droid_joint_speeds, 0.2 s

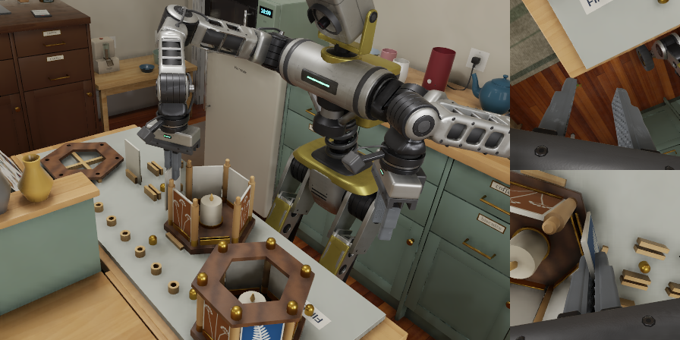R joints 108 19 -110 82 -71 79 28, 491 -72 134, 0 0 -100, 50 -87 0, 3. L joints 143 77 -125 106 -75 103 -13, 366 396 231, 0 0 -100, -65 -76 0, 38. Torso joints 415. Base. Camera 1009 726 735, -60 -61 -52, -75 66 8

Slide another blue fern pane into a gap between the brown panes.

[-0.02, -0.04, 0.01, -0.04, 0.00, 0.01, -0.03, 1.00, 0.00, -0.01, 0.00, 0.00, 0.00, 0.00, 0.01, 0.66, 0.000, 0.000, 0.000, 0.00]
